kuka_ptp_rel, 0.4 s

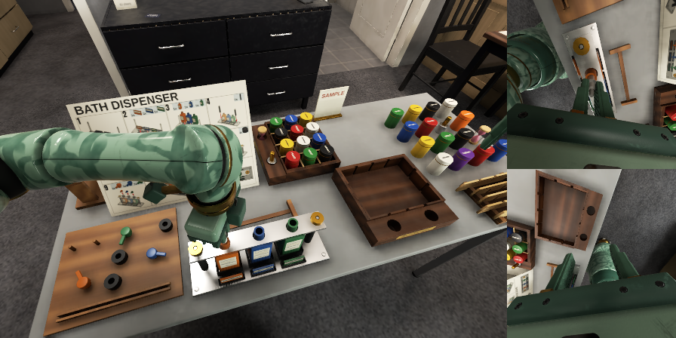R joints 132 78 -114 109 -121 118 -145, 415 -424 310, 1 1 -100, -71 -71 -1, 59. L joints 79 25 -84 125 117 -122 -145, 340 58 175, 0 0 -100, 96 -26 0, 11. Torso joints 312. Base. Head 0 51. Camera 152 0 592, 63 0 -78, 0 -100 0

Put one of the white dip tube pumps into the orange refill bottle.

L: PTP_REL {A1 -3.13, A2 0.18, A3 -0.60, A4 -0.80, A5 -3.91, A6 0.58, A7 -1.56}
L: GRIP(0.2)
